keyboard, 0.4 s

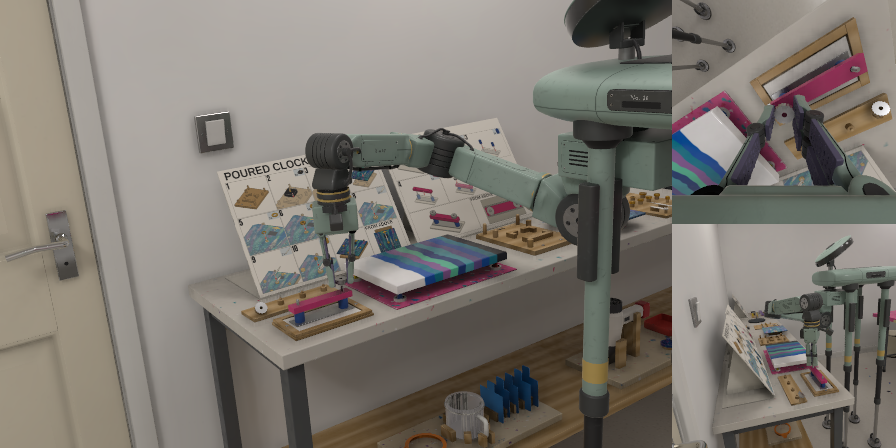R -32 457 1288, 0 100 0, -100 0 -3, 23. Base. Camera 539, -2 26 96, 100 9 0

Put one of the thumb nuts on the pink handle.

> f7 s2 x6
